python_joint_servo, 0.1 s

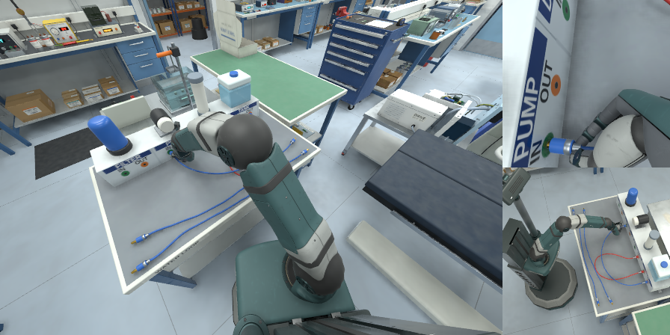R joints -41 36 92 22 134, 567 452 47, 30 82 -48, 24 -55 -80, 0, tips 15 36 123, 16 55 125, 6 44 69. Torso joints 537. Base. Camera 14 164 632, 61 -7 -79, -11 -99 0
arm.servo_j([-0.707, 0.632, 1.604, 0.382, 2.336])
arm.gripper.move(0.000)
arm.move_thumb(0.015, 0.036, 0.123)
arm.move_index(0.016, 0.055, 0.125)
arm.move_middle(0.006, 0.044, 0.069)
torso.move(0.537)
base.move(0.000, 0.000, 0.000)

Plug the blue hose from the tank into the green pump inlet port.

arm.servo_j([-0.707, 0.653, 1.563, 0.400, 2.336])
arm.gripper.move(0.001)
arm.move_thumb(0.017, 0.051, 0.119)
arm.move_index(0.019, 0.037, 0.118)
arm.move_middle(0.006, 0.044, 0.066)
